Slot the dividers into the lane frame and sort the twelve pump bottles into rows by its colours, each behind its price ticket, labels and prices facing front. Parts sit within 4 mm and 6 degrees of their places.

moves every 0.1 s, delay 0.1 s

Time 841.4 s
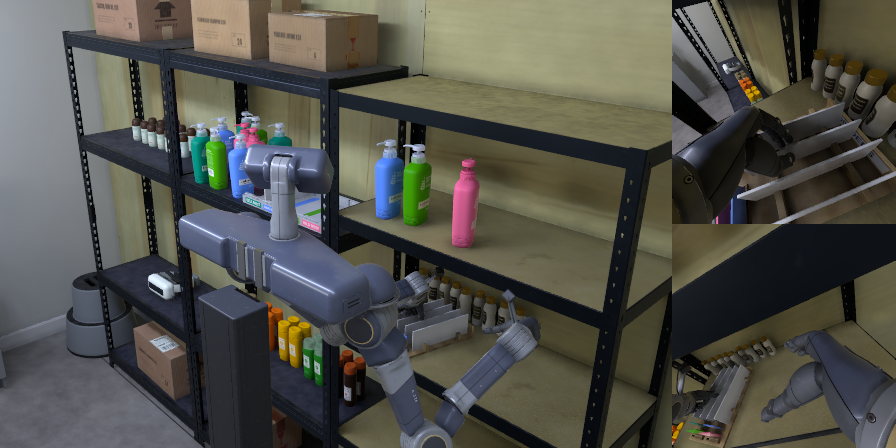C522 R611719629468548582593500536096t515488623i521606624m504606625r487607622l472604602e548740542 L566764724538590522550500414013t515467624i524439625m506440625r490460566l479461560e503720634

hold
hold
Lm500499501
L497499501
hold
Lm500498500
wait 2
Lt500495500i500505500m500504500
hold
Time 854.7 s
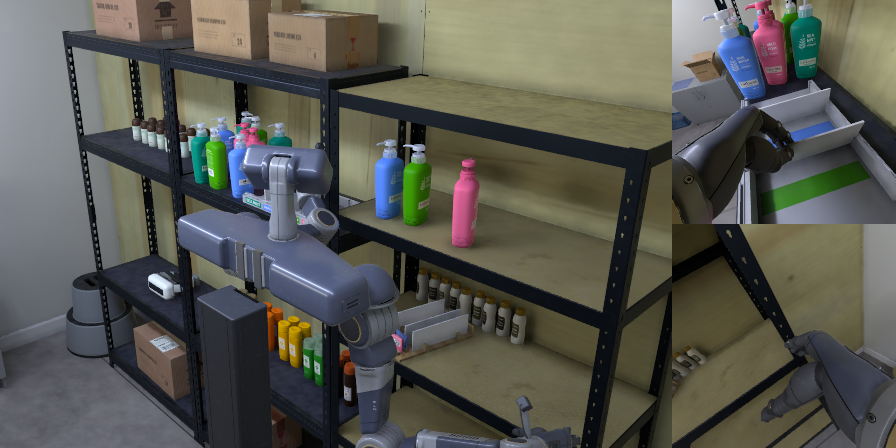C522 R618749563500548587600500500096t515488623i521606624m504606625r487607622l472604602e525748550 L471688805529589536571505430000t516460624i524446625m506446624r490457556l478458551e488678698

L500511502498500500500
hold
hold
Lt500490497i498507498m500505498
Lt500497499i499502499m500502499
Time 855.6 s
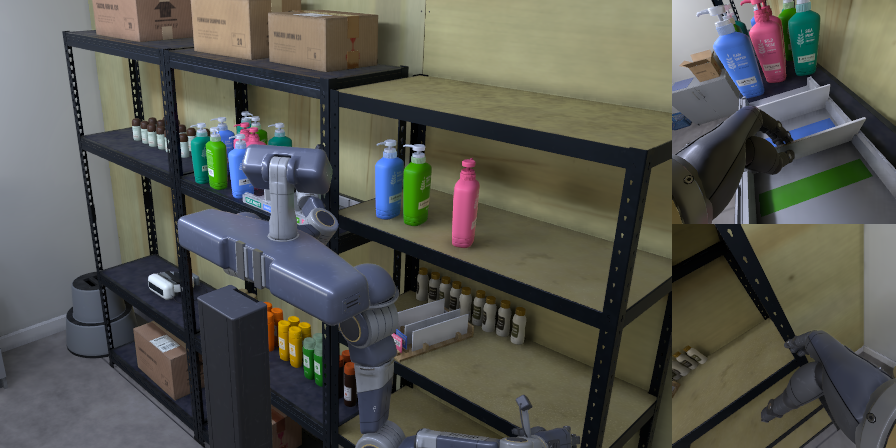C522 R618749564500549587600500500096t515488623i521606624m504606625r487607622l472604602e525748550 L471690805528590534571504430004t516464624i524445626m507444624r490457556l478458550e487678698

hold
Li500498500
Lt500499500
hold
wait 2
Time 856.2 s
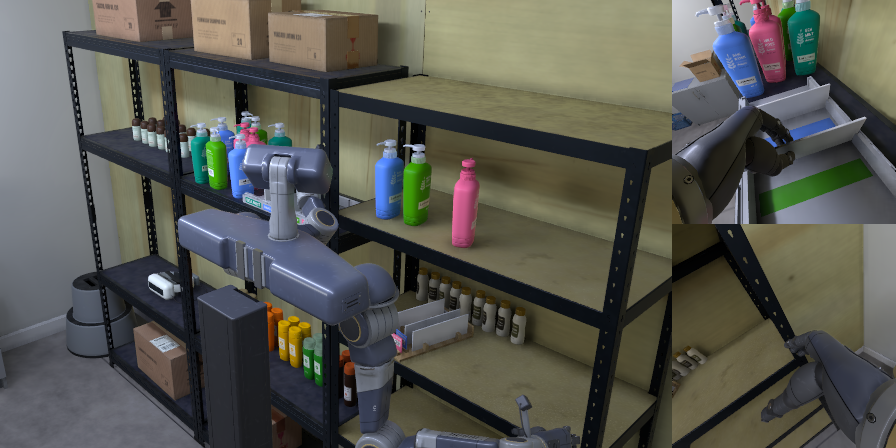C522 R618749564500549587600500500096t515488623i521606624m504606625r487607622l472604602e525748550 L471690805528590534571504430008t516465624i524441626m506441624r490457556l478458550e487678698

L499497498
L498491498
L498482498502499499500t500501500i500498500m500499500r500501502l500501502
L497478496t500502500m500499501r500504504l500501503
L495478494501500497500t499502500r500502506l500501503
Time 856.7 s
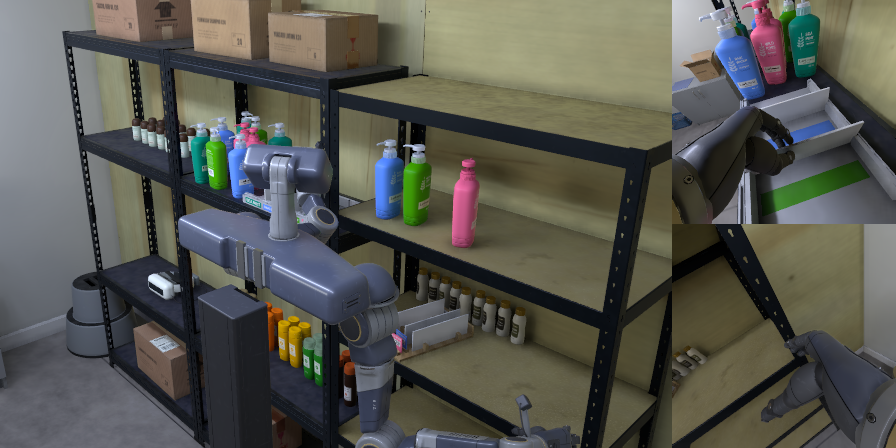C522 R618749564500549587600500500096t515488623i521606624m504606625r487607622l472604602e525748550 L471685805529589535572504430009t516465624i524440626m506441624r490458557l478458551e487675698

L493478492501501495500m500499501r500501504l501502505
L490476488502501492500t499501500r500500503l500500503
L488472484504500490500r500500502l501501505e506485495
L489468479507498489500r500500502l501501503e511484492
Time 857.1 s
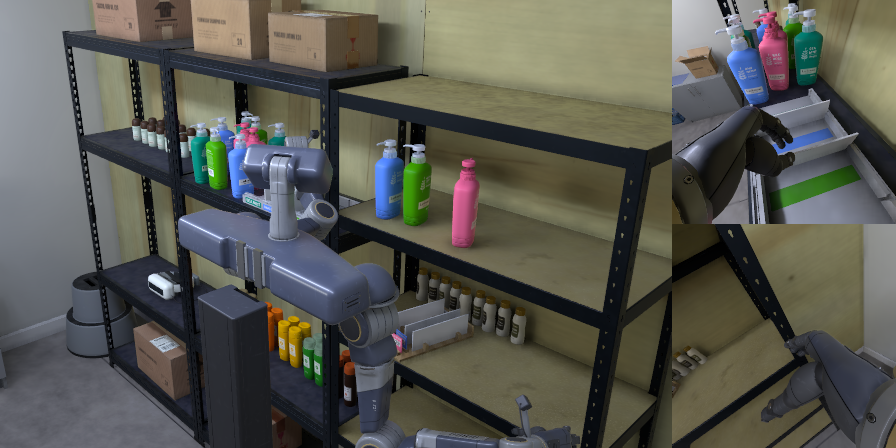C522 R618749564500549587600500500096t515488623i521606624m504606625r487607622l472604602e525748550 L468675801537585537571499430012t515466624i524439626m506440625r490460562l478460556e488669697

L491464473509497489500r500500502l501501503
L493461470511495491500r500500502
L494460469512494492500r500500502
L494460469512493491500
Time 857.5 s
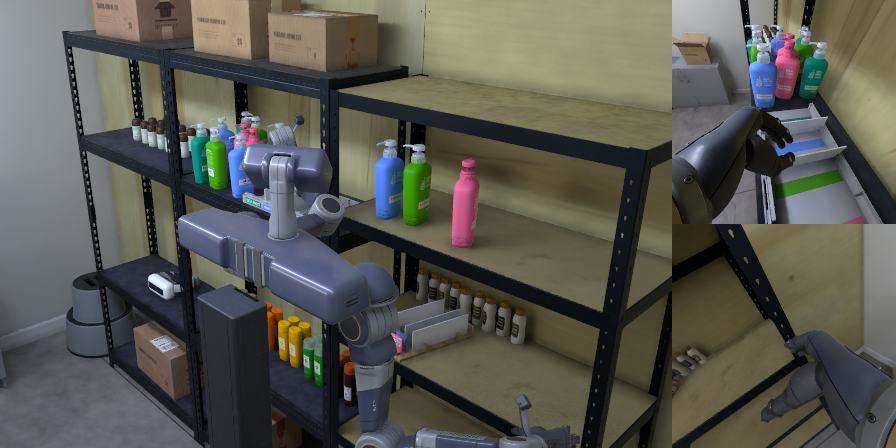C522 R618749564500549587600500500096t515488623i521606624m504606625r487607622l472604602e525748550 L465658790547572552575498434012t515467624i524439626m506440625r490460564l479461559e496665691

L494462470512492491500
L495465473510491493500e514493483
L496467476508491495500
L496471479507492496500
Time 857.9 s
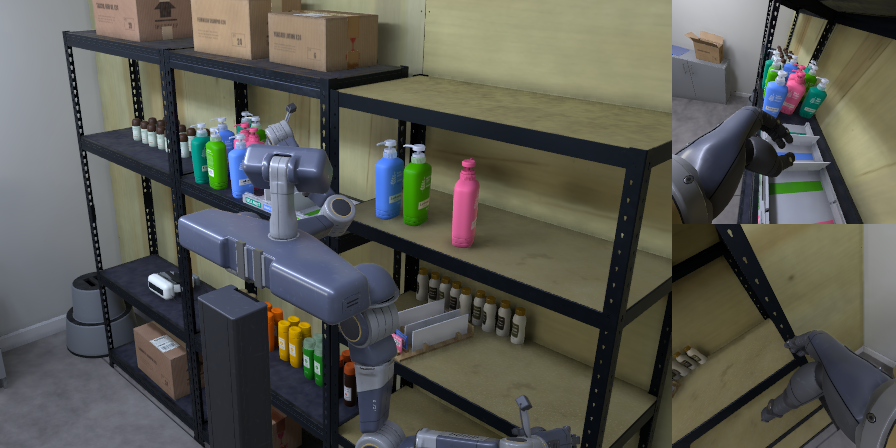C522 R618749564500549587600500500096t515488623i521606624m504606625r487607622l472604602e525748550 L463641778547556569583499444012t515467624i524439626m506440625r491460565l479461559e502662683

L496476482505493497500
L497482486504495498500
L497487490503496499500
L498493495
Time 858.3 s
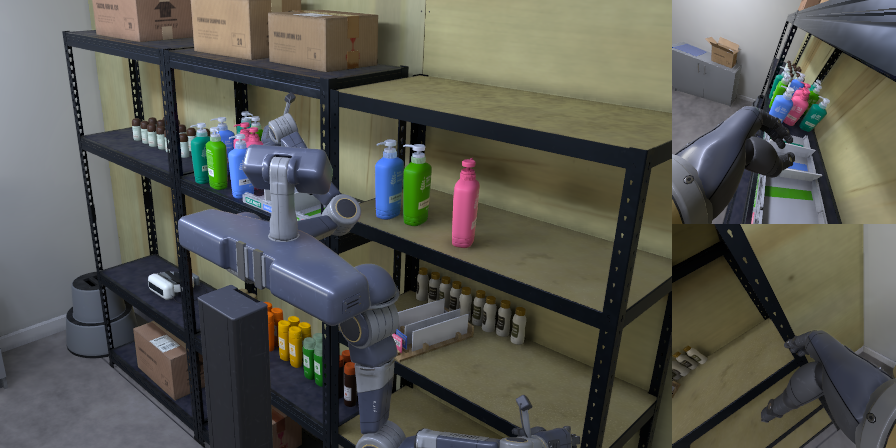C522 R618749564500549587600500500096t515488623i521606624m504606625r487607622l472604602e525748550 L461631771542548577588499452012t515467624i524439626m506440625r491460565l479461559e504662681

hold
hold
hold
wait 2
L498500500
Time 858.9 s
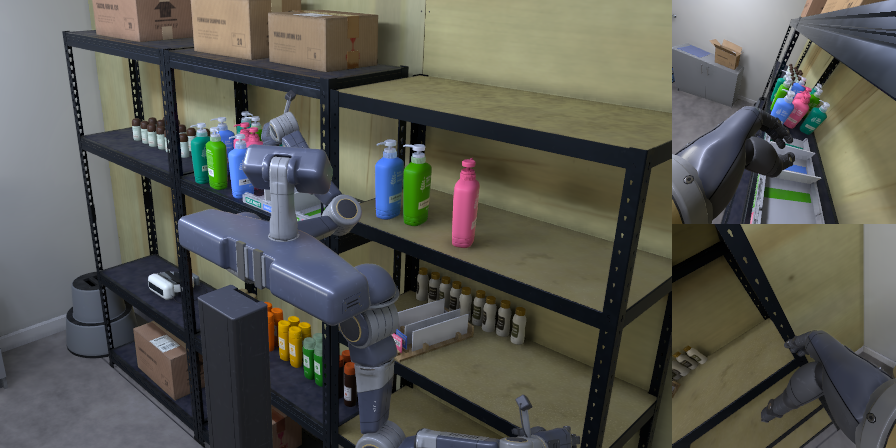C522 R618749564500549587600500500096t515488623i521606624m504606625r487607622l472604602e525748550 L461630771541548578588500453012t515467624i524439626m506440625r491460565l479461559e504661681

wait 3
B500502500
B500508500
B500516500
B500524500
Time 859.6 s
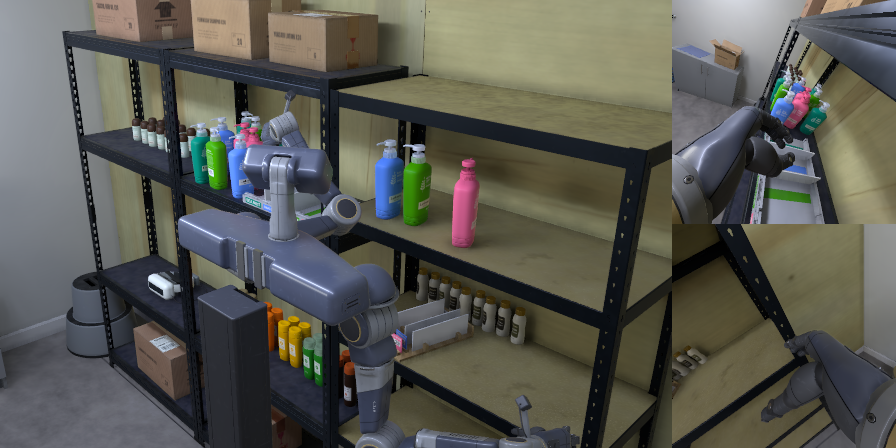C522 R617750565500548588600501500096t515488623i521606624m504606625r487607622l472604602e522748552 L461629771541548578588500453012t515467624i524439626m506440625r491460565l479461559e501661683

B500532500
B499540500
B499547500
B500552500
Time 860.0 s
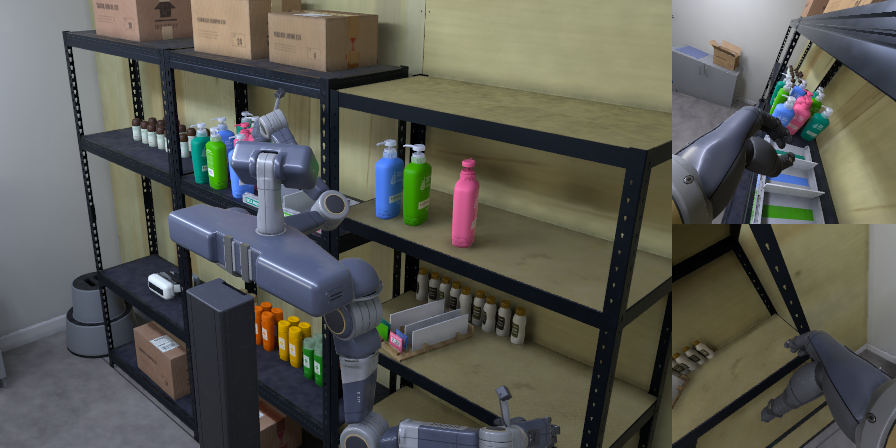C522 R606749577500549587600500500096t515488623i521606624m504606625r487607622l472604602e510748565 L449630783541548578588500453012t515467624i524439626m506440625r491460565l479461559e489661696

B500555500
B499559500
B499562500
B500563500
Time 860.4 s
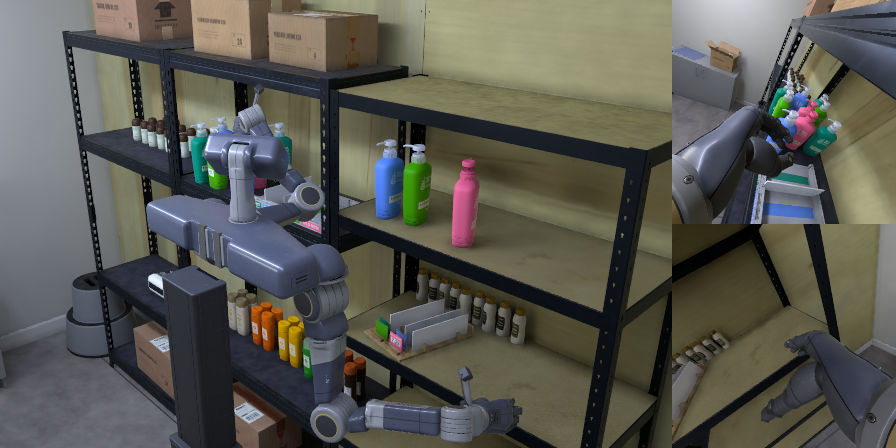C522 R588750595500549587600500500096t515488623i521606624m504606625r487607622l472604602e492748583 L431630802541548578588500453012t515467624i524439626m506440625r491460565l479461559e471661714

B500563500
B499563500
B499562500
B500558500
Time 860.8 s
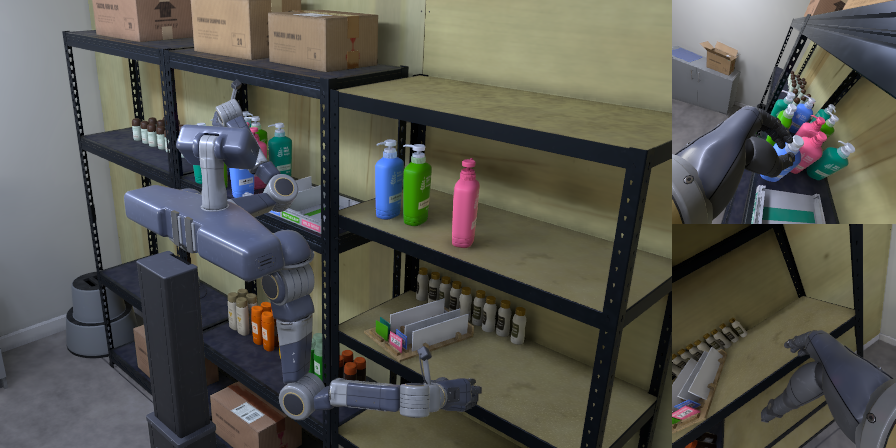C522 R568749616500549587600500500096t515488623i521606624m504606625r487607622l472604602e472748603 L411630823541548578588500453012t515467624i524439626m506440625r491460565l479461559e451661734

B500554499
B499549499
B499543500
B500536501
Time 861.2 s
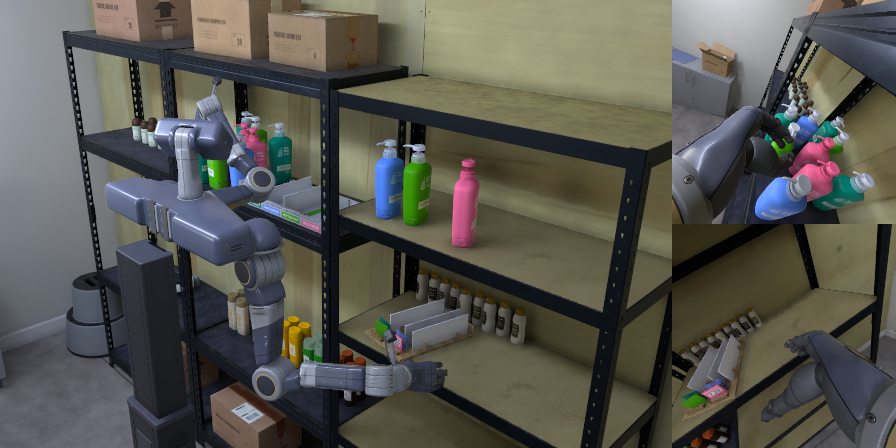C522 R551749632501549587600500499096t515488623i521606624m504606625r487607622l472604602e456748619 L394630840541548577588499453012t515467624i524439626m506440625r491460565l479461559e436661750

B500529500
B500521500
B500513500
hold
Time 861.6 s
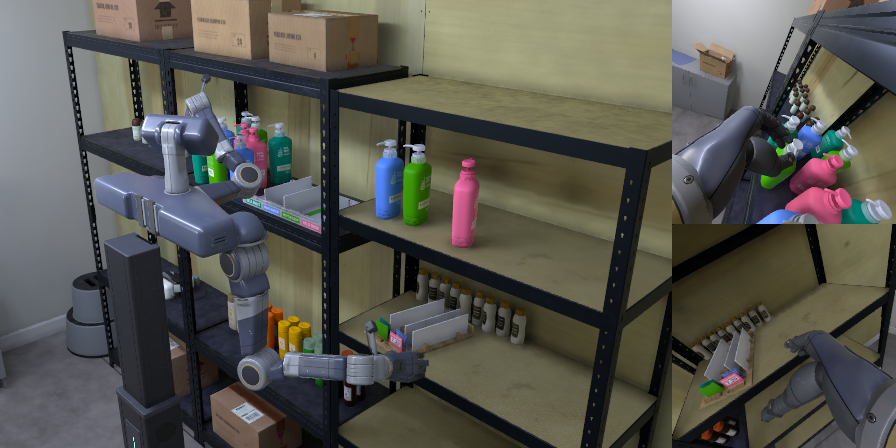C522 R543749641500549587600500499096t515488623i521606624m504606625r487607622l472604602e450748627 L386630848541548577588499453012t515467624i524439626m506440625r491460565l479461559e429661758

hold
hold
hold
hold
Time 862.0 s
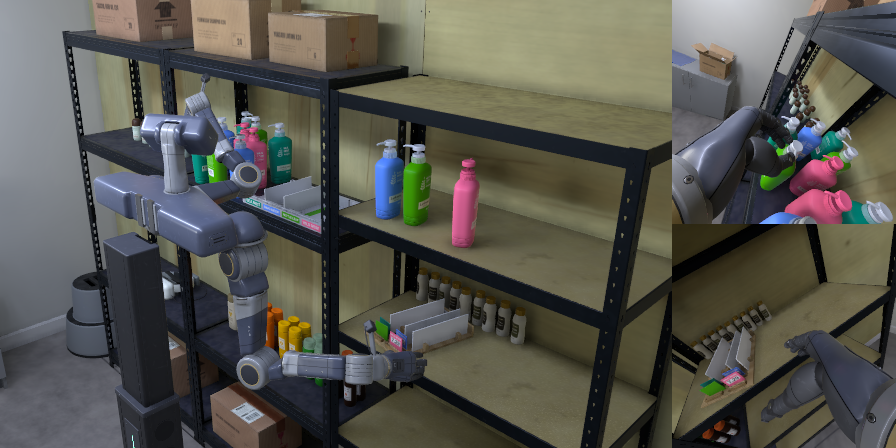C522 R543749640500549587600500499096t515488623i521606624m504606625r487607622l472604602e450748627 L387630847541548578588500453012t515467624i524439626m506440625r491460565l479461559e429661758

hold
hold
Rr500499500
Ri501500500m501500500r500480501l501492504
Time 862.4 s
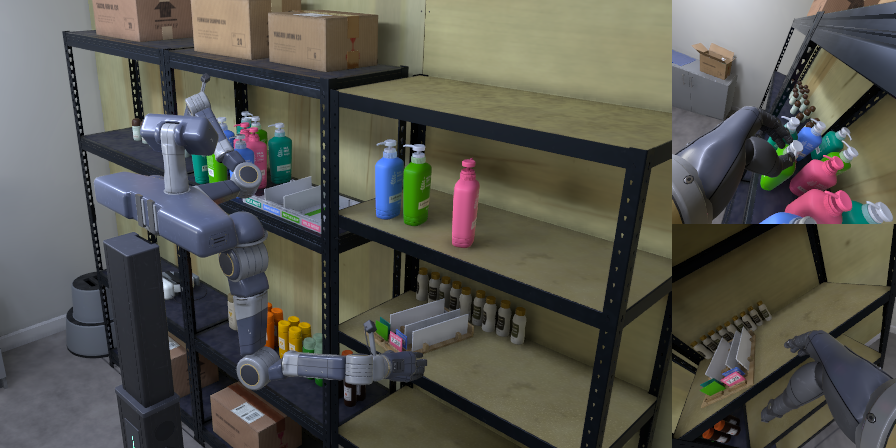C522 R543749641500549587600500500096t515488623i521606624m504606625r487607622l472604602e450748627 L386630848541548577588500453012t515467624i524439626m506440625r491460565l479461559e429661758

Ri502500500m502500500r501448487l503463506
Rr502437457l507439486
Ri502500500r502456447l507444457
Rr502484459l505472452
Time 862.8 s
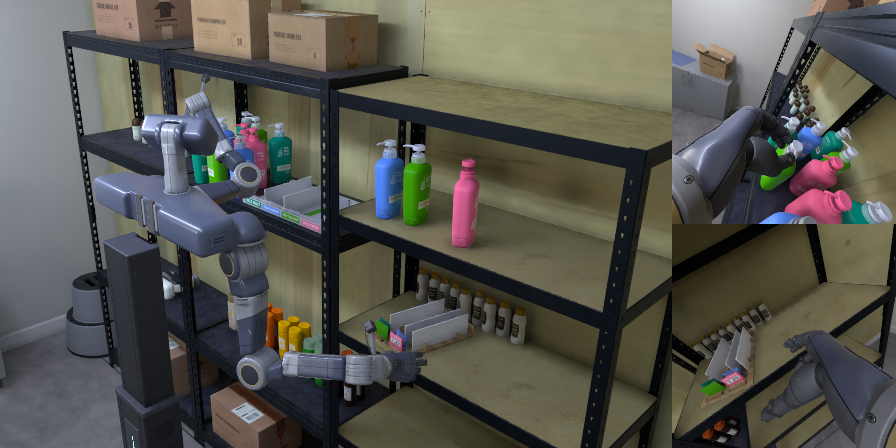C522 R543749641500549587600500499096t515488623i523605624m506606625r489546596l475553601e450748627 L386630848541548578588500453012t515467624i524439626m506440625r491460565l479461559e429661758

Rr501498485l501496470
Rr500500498l500501493
R500500500t500504501i500493501m500496500r500500497l500500497
R504501506499503500500t500512501i500485501m500488500l500500498
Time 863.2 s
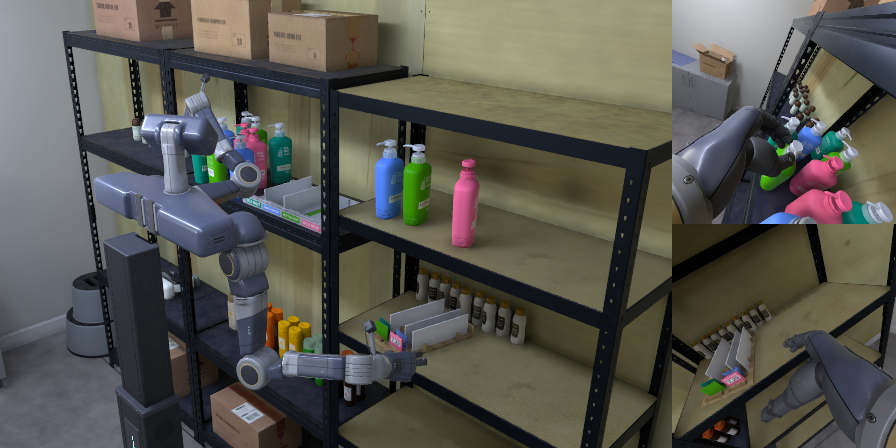C522 R543749641500549587600500499096t515488623i524605624m506606625r490540570l479539562e450748627 L386630848541548577588500453012t515467624i524439626m506440625r491460565l479461559e429661758

R509503513497506500500t500511501i500486501
R513506521496509501500t500513500i500489500m500488500
R517508527495512501500t500512500i500489500m500488500
R522510533493514501500t500513500i500489500m500488500
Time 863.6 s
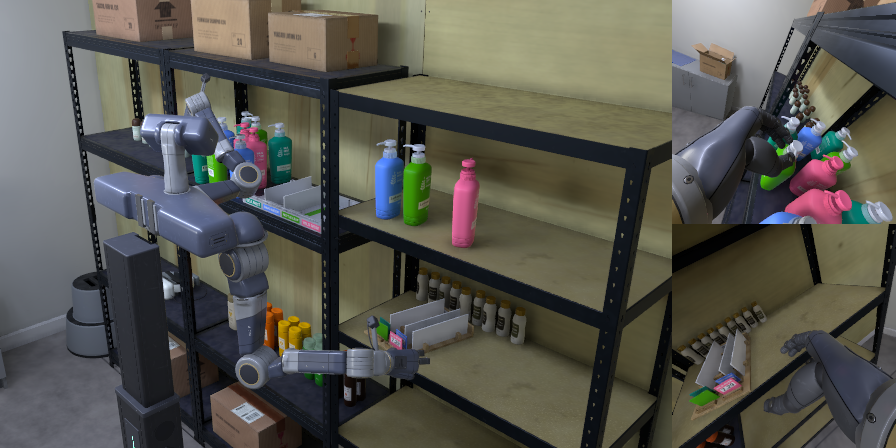C522 R549752648509553584599501489074t515502624i524589626m506592625r490540566l479539559e447749631 L386630848541548578588500453012t515467624i524439626m506440625r491460565l479461559e429661758

R524511536492516502500t500514500i500489500m501488500
R525510537492517502500t500512500i500488500m501488500
R526511538492516501500t500510500i500488500m500488500
R527511538491516501500t500509500i500487500m500488500
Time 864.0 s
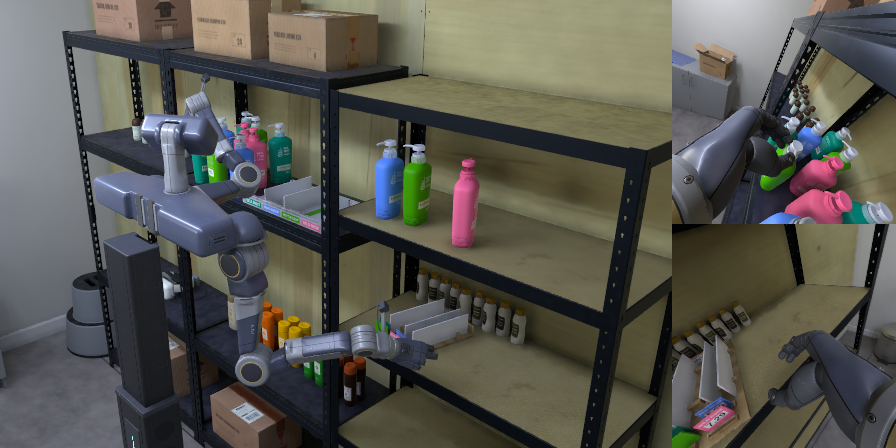C522 R561757664526563573594502466043t515518624i524574626m507577625r490540566l479539559e448749632 L386630848541548577588500453012t515467624i524439626m506440625r491460565l479461559e429661758

R526510538491516501500t500509500m500488500
R524507539491516501500t500510500i500494500m500489500
R521502539492516502500t500509500i500496500m500494500e545489509
R517496538493517504500t500504500m500496500
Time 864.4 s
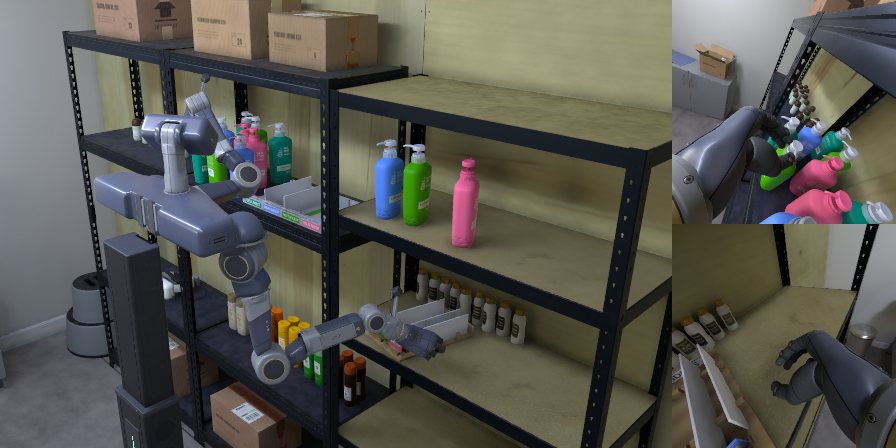C522 R573762681539573556584498445020t515528624i524563626m506563626r490540566l479539559e464746633 L386630848541548578588500453012t515467624i524439626m506440625r491460565l479461559e429661758

R514491536493517506500m500499500
R510487536493516508500t500504499i499497499m500497499r500500499
R507485535494515509500t500502500i500500499m500500499r500500499
R505484533495513508500r500501500
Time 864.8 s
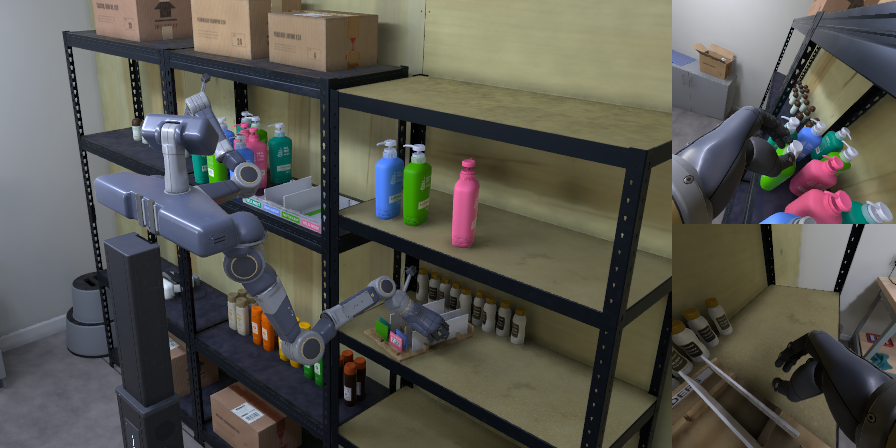C522 R579758697543582538568498426013t515533624i523560625m506560625r490540566l479539559e485735647 L386630848541548578588500453012t515467624i524439626m506440625r491460565l479461559e429661758

R504485530495512508500m500501500r500500501
R503488525496511507500
R502492519497508505500
R500500511498505503500
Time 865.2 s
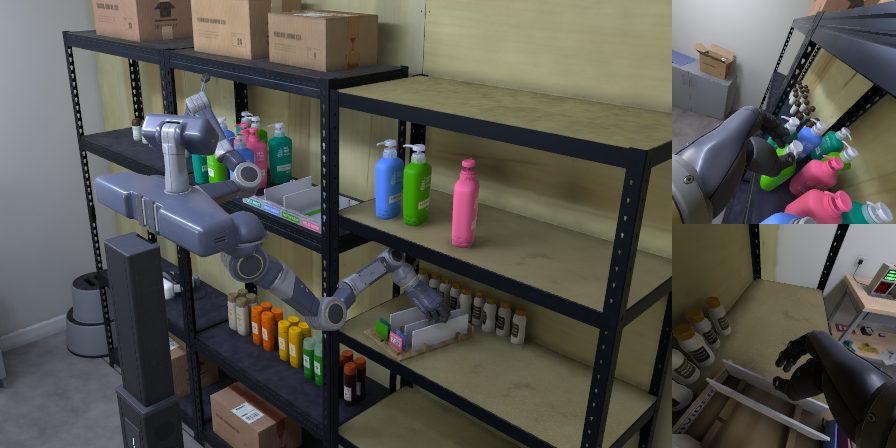C522 R582753709539589524553500415013t515533624i524561625m506561625r490540567l479539559e495721663 L386630848541548578588500453012t515467624i524439626m506440625r491460565l479461559e429661758

R499507504499502502500
R499506500r500500499
R500501499500500500500
hold
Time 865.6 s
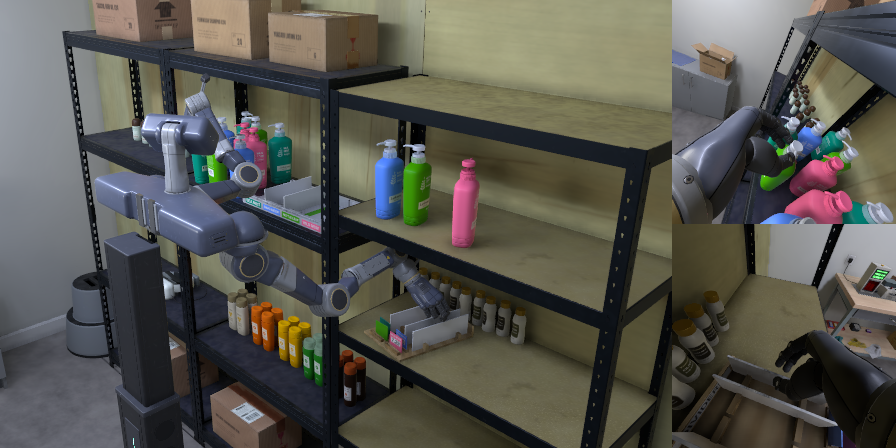C522 R582755711538590522550500414013t515533625i524561625m506561625r490540566l479539559e495719666 L386630848541548578588500453012t515467624i524439626m506440625r491460565l479461559e429661758

R499499499
R499500499
R501506498
R502511497500501501500
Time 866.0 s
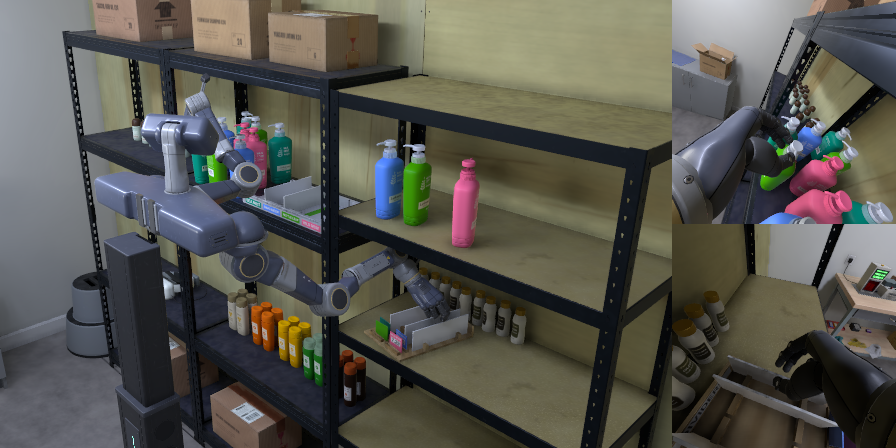C522 R582756711538590522550500414013t515533625i524561625m506561625r490540566l479539559e495719666 L386630848541548577588500453012t515467624i524439626m506440625r491460565l479461559e429661758

R501513497
R499512498
R498511498
R499508498
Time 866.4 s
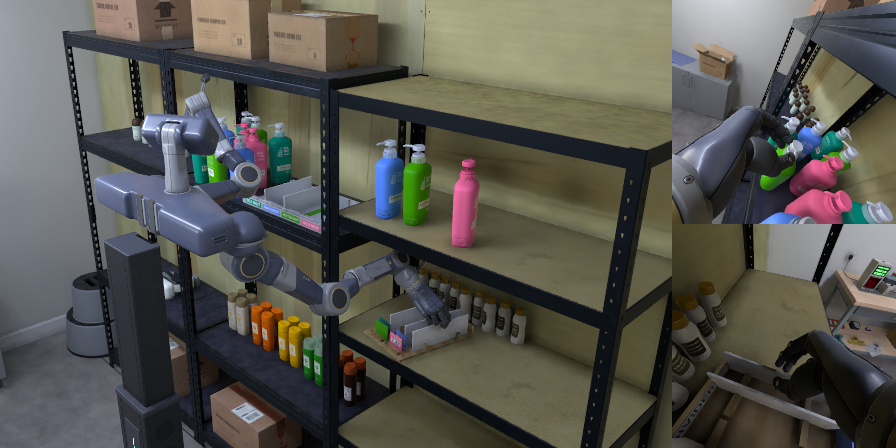C522 R583762711537590521550500413013t515533624i524561625m506561625r490540566l479539559e495719667 L386630848541548577588500453012t515467624i524439626m506440625r491460565l479461559e429661758

R499503499
hold
hold
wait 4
R499498498
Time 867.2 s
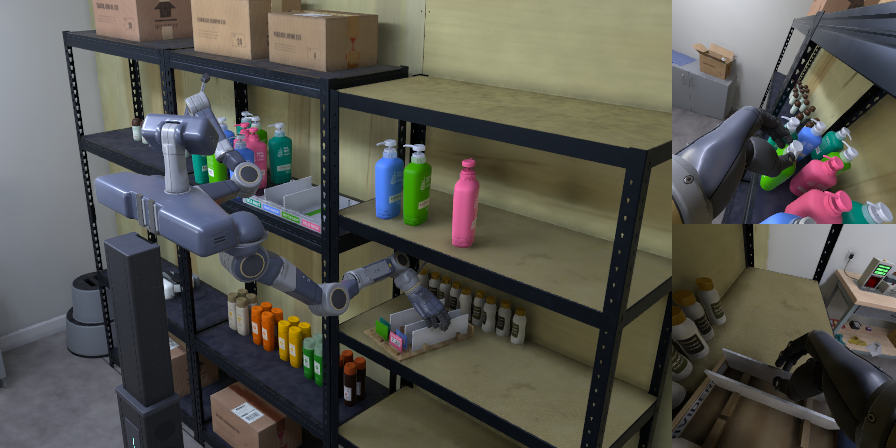C522 R583763711537590521550500413013t515533624i524561625m506561625r490540566l479539559e494719667 L386630848541548577588500453012t515467624i524439626m506440625r491460565l479461559e429661758

hold
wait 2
Rt500505500i500497501m500496501
hold
Rt500505500i500496500m500495500
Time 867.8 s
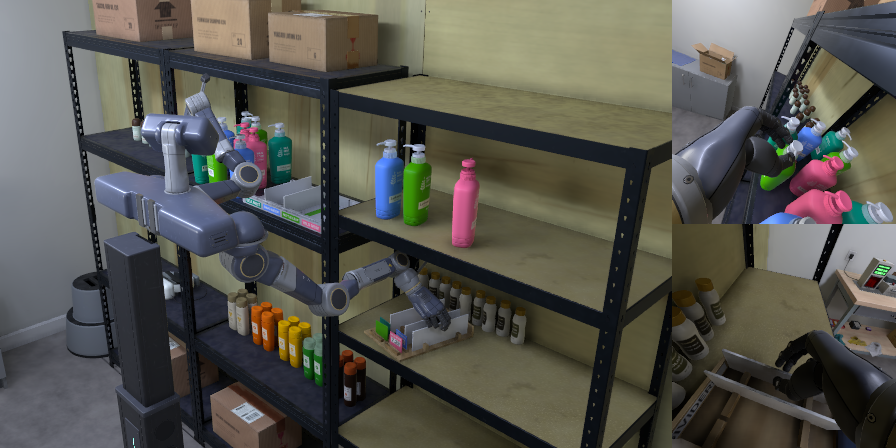C522 R583763710537590521550500413010t515535625i524560626m506559626r490540566l479539559e495719667 L386630848541548577588500453012t515467624i524439626m506440625r491460565l479461559e429661758

Rt500505500i500494500m500494500
Rt500505500i500494500m500494500
Rt500502500i500494500m500499500
Rt500505498i499498499m500497498
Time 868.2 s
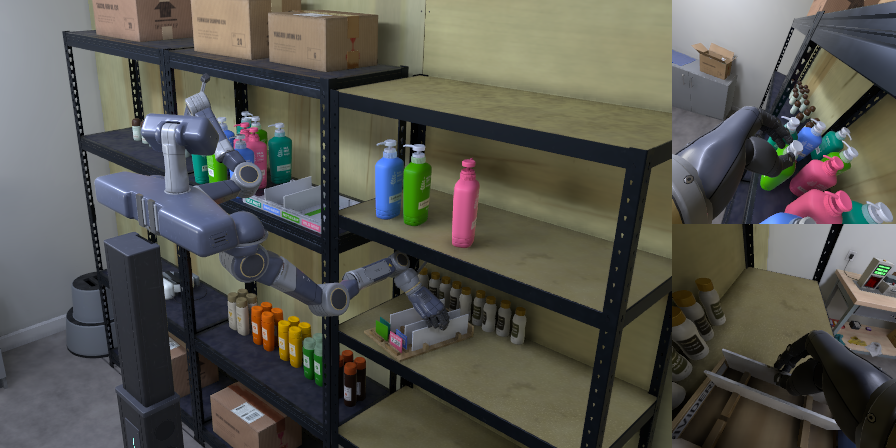C522 R583763710537590521550500413001t515538625i524555626m507554627r490540566l479539559e495719667 L386630848541548577588500453012t515467624i524439626m506440625r491460565l479461559e429661758

R499500499t501512496i499496498m499495497r500501498l500500498
Rt501518493i498494497m499492496r500500497
Rt502518493i498493497m499492496l501500497
Ri498492497m499491496r500500497
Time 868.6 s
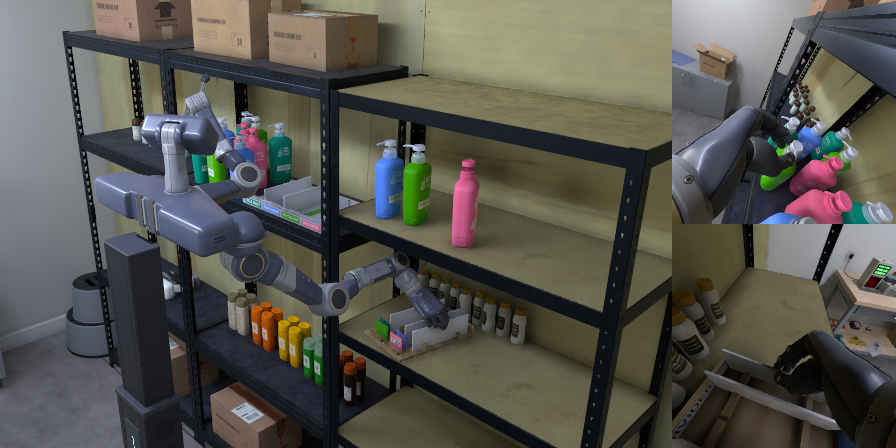C522 R583763710537590521550500413000t515540624i524554626m506554626r490540564l478539558e495719667 L386630848541548577588500453012t515467624i524439626m506440625r491460565l479461559e429661758

Rr500500497l501501498
Rl501501498
Rr500500497l500500498
Rl500500498
R499496499
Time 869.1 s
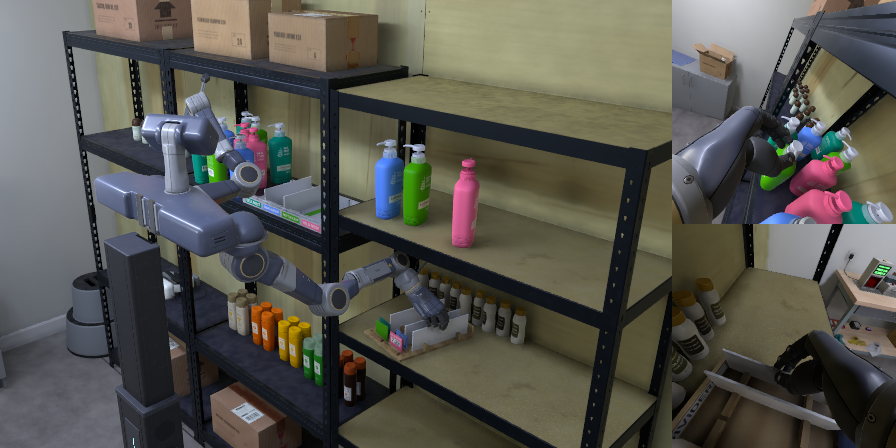C522 R583763710537590521550500413000t515540624i524554626m506554626r490540560l479540554e495719667 L386630848541548577588500453012t515467624i524439626m506440625r491460565l479461559e429661758

R499490499r500501497l500501498
R499483499
R499478498
R499479493499499498500t502516494r499501499l500501499
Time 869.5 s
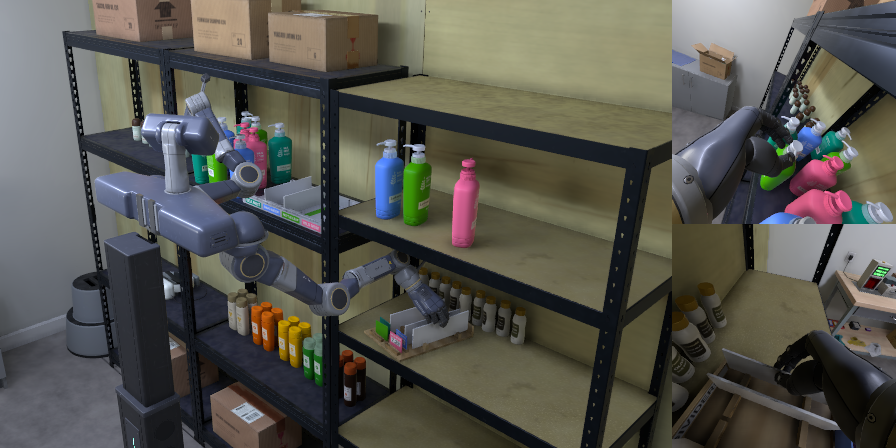C522 R583758710537590521550500413000t515540624i524554626m506554626r491541557l479541552e495719666 L386630848541548577588500453012t515467624i524439626m506440625r491460565l479461559e429661758

R499485485497498495500
R496491476495498493500e497515479
R491493470495498493500t501516494r500502499
R482495467497500495500
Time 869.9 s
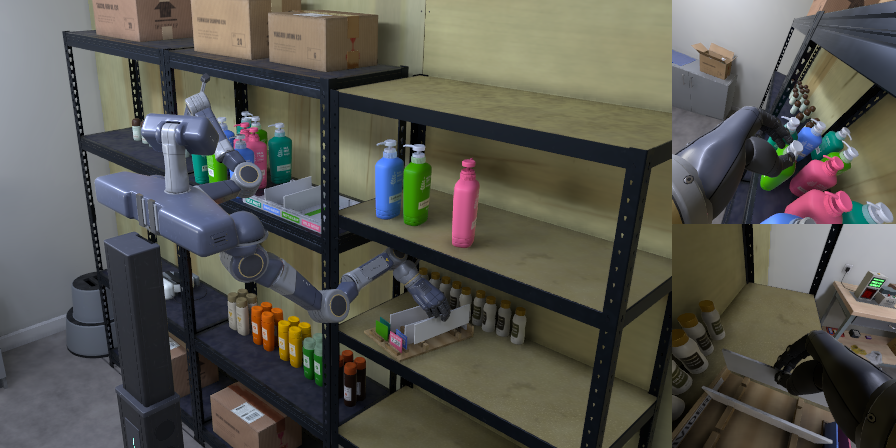C522 R582752703544588517552491415000t515540624i524554626m506554626r490542556l478542551e493726657 L386630848541548577588500453012t515467624i524439626m506440625r491460565l479461559e429661758

R472496465499504498500
R464496464500506500500
R460497464501506501500
R459497465501505502500e474520479
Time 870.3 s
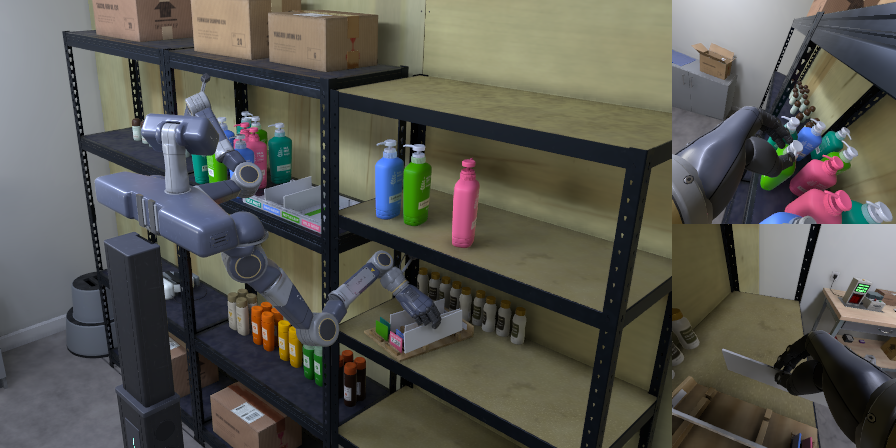C522 R569750687547587514547489412000t515540624i524554626m506554626r490543556l478542551e482737647 L386630848541548578588500453012t515467624i524439626m506440625r491460565l479461559e429661758

R459498465501504503500e473517480
R461498466502503503500
R463498467503504503500
R467499470503504504500
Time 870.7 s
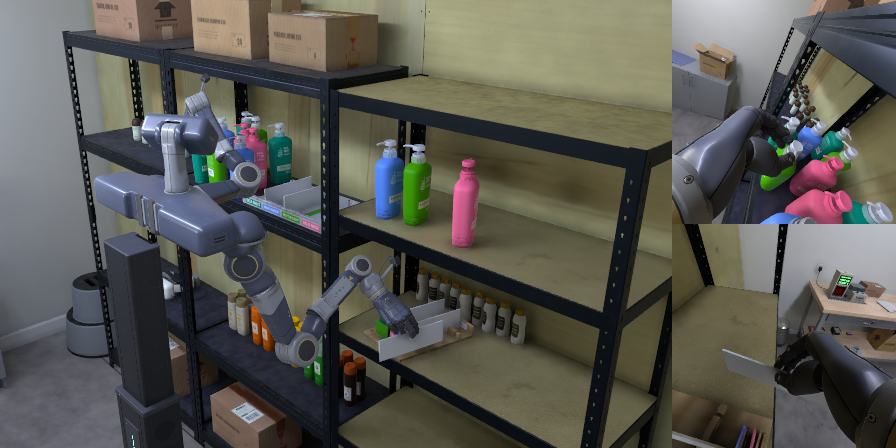C522 R551749673544588514542493410000t515540624i524554626m506554626r490543556l478542551e468745639 L386630848541548577588500453012t515467624i524439626m506440625r491460565l479461559e429661758

R472499475503503503500
R477499481502502502500
R482499485501502502500
R489499489501502502500
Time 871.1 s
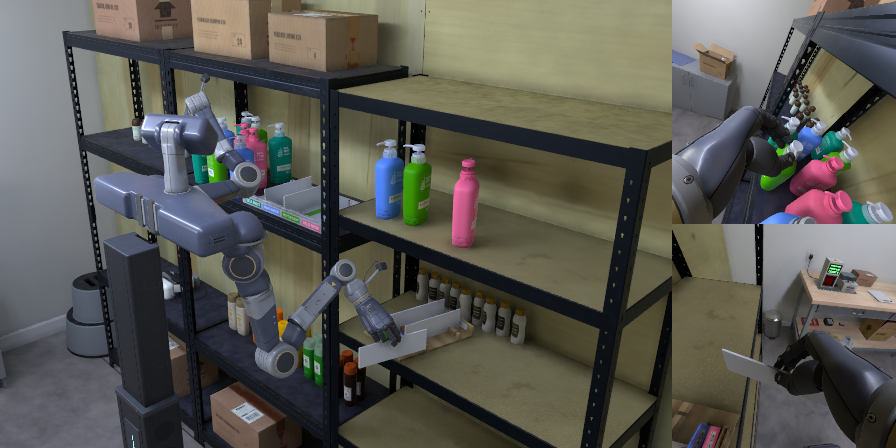C522 R539749663542590516539499408000t515540624i524554626m506554626r490543556l478542551e458748636 L386630848541548578588500453012t515467624i524439626m506440625r491460565l479461559e429661758

hold
R499500499
hold
hold
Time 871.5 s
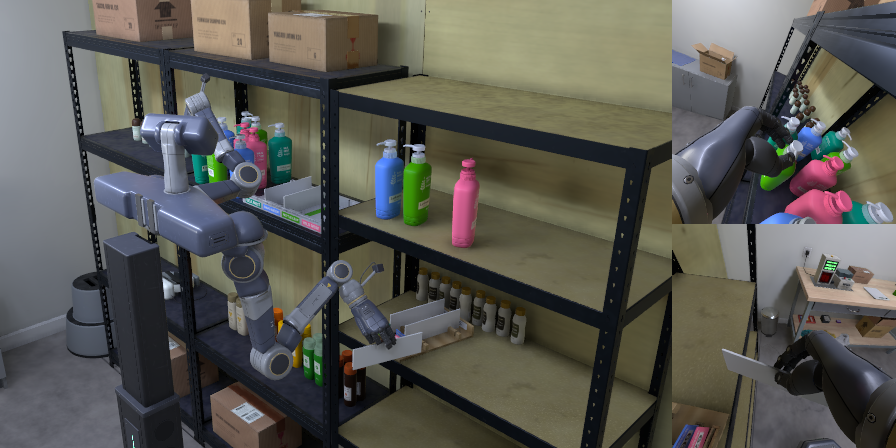C522 R538749661540590516537500407000t515540624i524554626m506554626r490543556l478542551e457748636 L386630848541548577588500453012t515467624i524439626m506440625r491460565l479461559e429661758

hold
hold
B499505500
B497515500
B494527500
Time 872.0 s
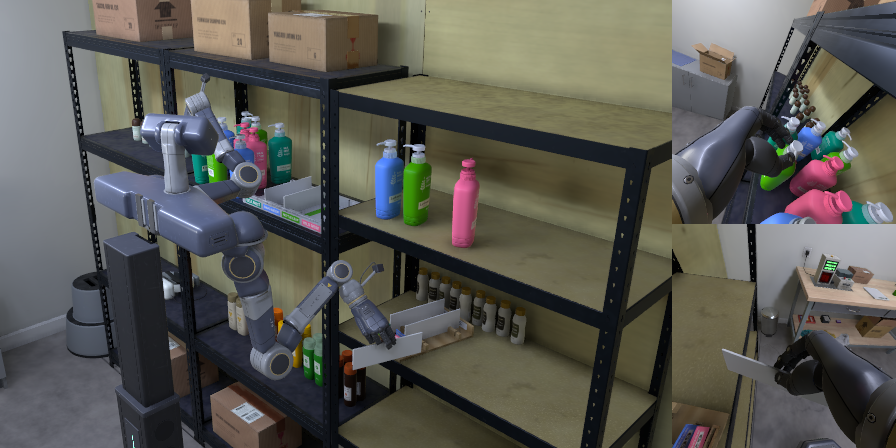C522 R537749662540590516537500407000t515540624i524554626m506554626r490543556l478542551e455748638 L386629848541548578588500453012t515467624i524439626m506440625r491460565l479461559e426661759

B492537500
B490546501
B489552501
B488556501
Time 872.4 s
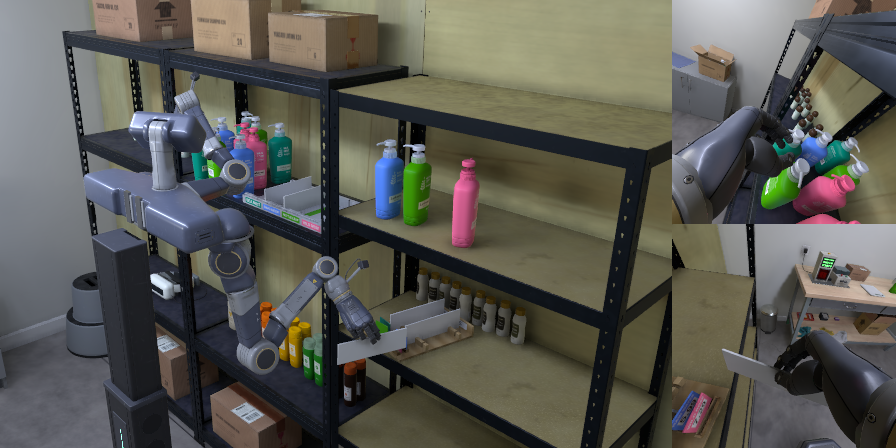C522 R521749672540590516538500407000t515540624i524554626m506554626r490543556l478542551e438748649 L370630859541548578589500454012t515467624i524439626m506440625r491460565l479461559e409661771

B488557500
B488557500
B489555500
B490551501
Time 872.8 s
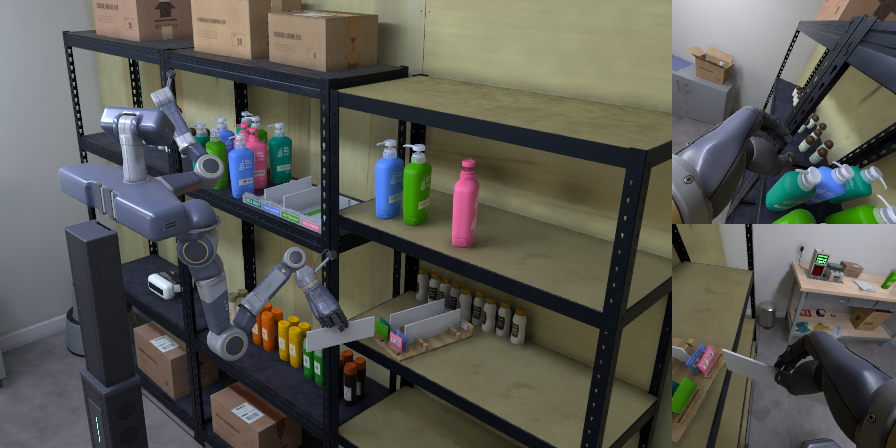C522 R500749687540590516538500407000t515540624i524554626m506554626r490543556l478542551e417748664 L348630874541548578589500454012t515467624i524439626m506440625r491460565l479461559e388661785

B491544501
B492536500
B494527500
B497517500
